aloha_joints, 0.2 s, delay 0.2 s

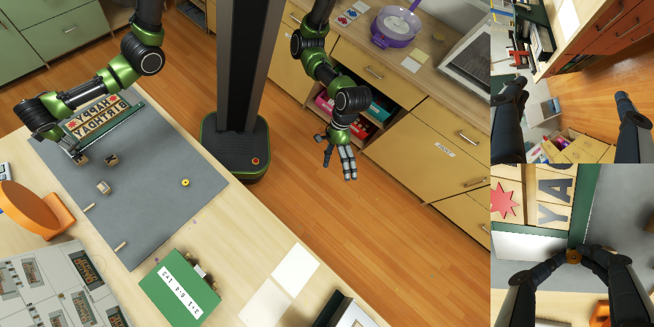R joints 51 18 71 -31 -77 -108, 372 -644 35, 6 10 -99, 47 87 11, 17, tips 0 -17 144, 12 14 146, -12 19 147. L joints 10 -12 124 0 -100 -1, 495 294 176, 77 14 -62, -61 -9 -78, 126, tips 0 75 145, 12 -74 147, -12 -74 147. Torso joints 691. Base. Camera 793 -92 869, -41 10 -91, 2 99 10
[0.176, -0.215, 2.166, -0.007, -1.746, -0.014, 1.00, 0.000, 0.075, 0.145, 0.012, -0.074, 0.147, -0.012, -0.074, 0.147, 0.888, 0.316, 1.242, -0.549, -1.345, -1.893, 0.13, 0.000, -0.017, 0.144, 0.012, 0.014, 0.146, -0.012, 0.019, 0.147, 0.691, 0.000, 0.000, 0.000]

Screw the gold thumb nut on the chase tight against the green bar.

[0.177, -0.215, 2.166, -0.007, -1.746, -0.014, 1.00, 0.000, 0.075, 0.145, 0.012, -0.074, 0.147, -0.012, -0.074, 0.147, 0.891, 0.309, 1.257, -0.527, -1.299, -1.991, 0.17, 0.000, -0.020, 0.144, 0.012, 0.017, 0.146, -0.012, 0.021, 0.147, 0.691, 0.000, 0.000, 0.000]
